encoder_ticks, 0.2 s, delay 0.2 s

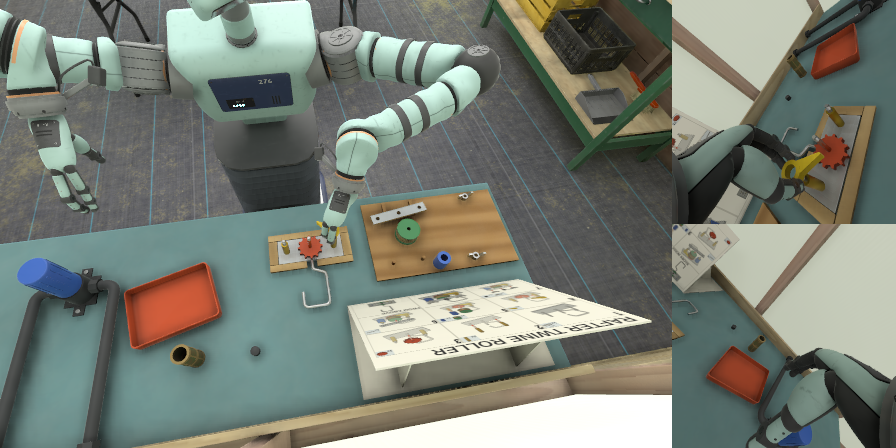R joints 142 99 -86 126 -114 101 -153, 449 -255 1096, 0 0 -100, 100 0 0, 81, tips 13 -10 103, 18 89 104, 3 90 105. L joints 106 79 -82 128 89 -66 74, 506 142 912, 0 0 -100, -89 45 0, 21, tips 13 -22 105, 21 -54 105, 6 -56 105. Torso joints 136. Base. Camera 821 86 1545, -46 9 -88, 16 99 2
3659,3173,1065,3483,756,3199,302,81,13,-10,103,18,89,104,3,90,105,3258,2943,1116,3503,3064,1293,2889,21,13,-22,105,21,-54,105,6,-56,105,136,0,0,2048

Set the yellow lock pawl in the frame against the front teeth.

3659,3173,1065,3482,756,3199,302,81,13,-10,103,18,89,104,3,90,105,3243,2938,1111,3506,3039,1297,2905,6,16,-36,101,19,-47,103,5,-49,102,136,0,0,2048
